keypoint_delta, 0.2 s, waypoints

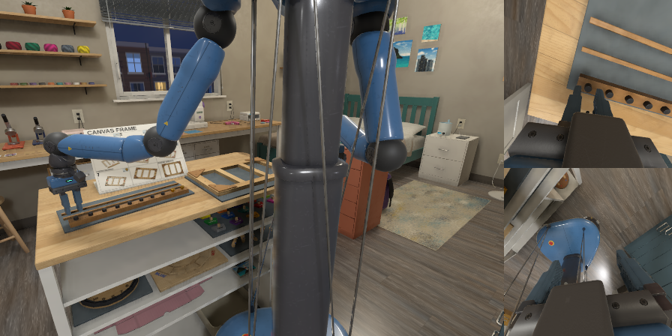R 302 357 998, 0 100 0, 99 0 11, 94. L -603 406 803, 0 100 0, 66 0 75, 24. Base. Camera 472, 0 31 95, 100 1 0

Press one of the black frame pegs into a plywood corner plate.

R500500500500500501500500501 L500524501500501499500501499 B500499500
